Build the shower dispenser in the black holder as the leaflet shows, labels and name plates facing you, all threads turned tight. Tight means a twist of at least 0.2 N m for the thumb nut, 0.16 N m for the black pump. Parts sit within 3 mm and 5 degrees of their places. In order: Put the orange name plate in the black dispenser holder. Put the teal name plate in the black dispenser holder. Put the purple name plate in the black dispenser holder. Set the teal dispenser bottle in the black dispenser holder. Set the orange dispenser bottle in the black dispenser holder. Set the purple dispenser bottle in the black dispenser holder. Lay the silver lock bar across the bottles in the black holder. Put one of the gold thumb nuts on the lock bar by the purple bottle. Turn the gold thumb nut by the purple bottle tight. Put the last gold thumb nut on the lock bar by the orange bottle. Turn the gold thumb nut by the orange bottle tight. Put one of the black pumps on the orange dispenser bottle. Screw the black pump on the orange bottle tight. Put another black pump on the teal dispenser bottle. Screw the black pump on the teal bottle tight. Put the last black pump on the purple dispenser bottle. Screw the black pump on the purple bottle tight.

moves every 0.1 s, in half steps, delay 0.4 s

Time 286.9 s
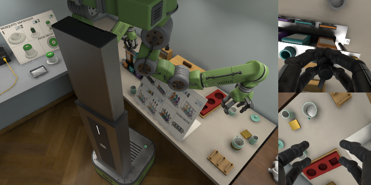C548 R615697398500600500401500489056t518464646i518536647m482536647r482464646e544660414 L482717552500600500433500574000t520505645i518493646m482491645r482511646e441673489

L498498499503608499500
L498498499501610498500
L498498499500610500500
L498498499500610500500
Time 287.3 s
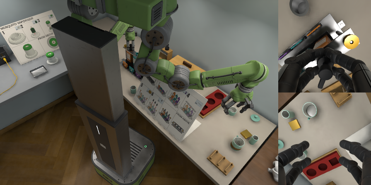C548 R615697398500600500401500489056t518464646i518536647m482536647r482464646e544660414 L482717552500600499507501600000t520505644i518493646m482491645r482511646e441670489

L498498499501610498500
L498498499501610498500
L499498497501610498500
L499498497501600498500
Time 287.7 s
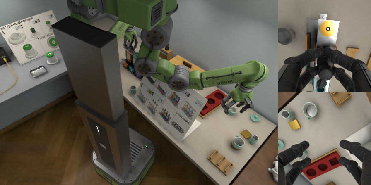C548 R615697398500600500401500489056t518464646i518536647m482536647r482464646e544660414 L482717552500600499577500563000t520505644i518493646m482491645r482511646e441666488

L498498499500584500500
L498498499500566500500t498488493i500524486m500522488r500475487
L499496497503552499500t498487492i500527484m500523486r500473485
L499496497501534498500i500527484
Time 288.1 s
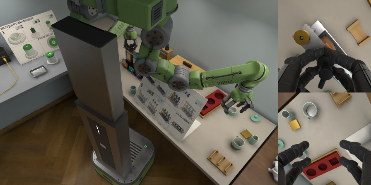C548 R615697398500600500401500489056t518464646i518536647m482536647r482464646e544660414 L482717552500600499599500487000t520505644i518493646m482491645r482511646e441663488

L499498497500516500500
hold
hold
L498496499501526498500
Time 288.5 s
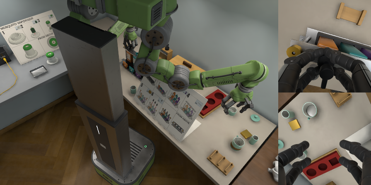C548 R615697398500600500401500489056t518464646i518536647m482536647r482464646e544660414 L482717552500600500580500440000t521504644i518493646m482494645r482511646e441661487

L498496499501548498500
L500496500501538498500
hold
L501496496500504500500
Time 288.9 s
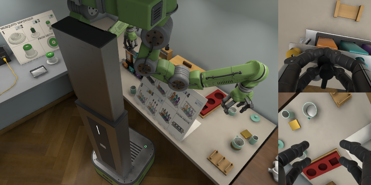C548 R615697398500600500401500489056t518464646i518536647m482536647r482464646e544660414 L482718552499600500576500435000t521504644i518493646m482494645r482511646e441661488

hold
L501496496500506500500
L501496496501526498500
L501496496499544497500
